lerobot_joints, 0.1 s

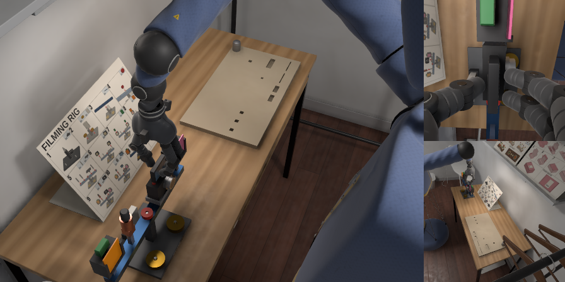R joints 117 12 -111 115 -65 18 -3, 612 88 245, -1 1 -100, -97 -26 0, 22, tips 0 -23 177, 15 21 178, -15 21 178. Torso joints 713. Base. Camera 21 590 1156, 43 -52 -73, -77 -64 0
{"j1.pos": 116.8, "j2.pos": 12.1, "j3.pos": -110.9, "j4.pos": 115.1, "j5.pos": -64.8, "j6.pos": 17.6, "j7.pos": -2.8, "grip.pos": 14, "thumb_x.pos": 0.0, "thumb_y.pos": -23.1, "thumb_z.pos": 176.8, "index_x.pos": 15.2, "index_y.pos": 21.1, "index_z.pos": 178.2, "middle_x.pos": -15.2, "middle_y.pos": 21.1, "middle_z.pos": 177.8, "t1.pos": 713.5, "forward.pos": 0.0, "left.pos": 0.0, "turn_left.pos": 0.0}

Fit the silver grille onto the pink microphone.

{"j1.pos": 117.4, "j2.pos": 12.4, "j3.pos": -110.5, "j4.pos": 115.2, "j5.pos": -65.1, "j6.pos": 18.2, "j7.pos": -2.8, "grip.pos": 14, "thumb_x.pos": 0.0, "thumb_y.pos": -23.0, "thumb_z.pos": 176.9, "index_x.pos": 15.2, "index_y.pos": 20.4, "index_z.pos": 178.1, "middle_x.pos": -15.2, "middle_y.pos": 20.4, "middle_z.pos": 177.7, "t1.pos": 713.6, "forward.pos": -0.1, "left.pos": 0.1, "turn_left.pos": 0.0}
